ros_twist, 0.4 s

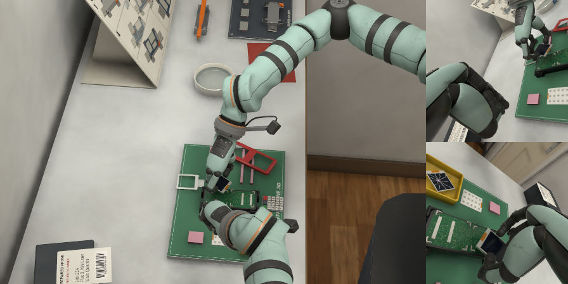R 520 -68 60, 0 0 -100, 34 94 0, 18, tips 13 18 91, 15 60 92, 5 37 54. L 490 104 143, 16 -13 -98, -76 62 -21, 0, tips 18 -37 68, 15 -38 104, 5 -37 63. Base. Camera 343 795 1185, 14 -65 -75, -97 -23 1

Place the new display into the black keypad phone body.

right_twist: {linear: {x: 0.006, y: 0.033, z: -0.013}, angular: {x: 0.00, y: 0.01, z: 1.02}}
right_gripper: {position: 0.003}
right_thumb: {thumb_x: 0.000, thumb_y: 0.000, thumb_z: 0.000}
right_index: {index_x: 0.000, index_y: 0.000, index_z: 0.000}
right_middle: {middle_x: 0.000, middle_y: 0.000, middle_z: 0.000}
left_twist: {linear: {x: 0.000, y: 0.000, z: 0.000}, angular: {x: 0.00, y: 0.00, z: 0.00}}
left_gripper: {position: 0.000}
left_thumb: {thumb_x: 0.000, thumb_y: 0.000, thumb_z: 0.000}
left_index: {index_x: 0.000, index_y: 0.000, index_z: 0.000}
left_middle: {middle_x: 0.000, middle_y: 0.000, middle_z: 0.000}
cmd_vel: {linear: {x: 0.000, y: 0.000}, angular: {z: 0.000}}
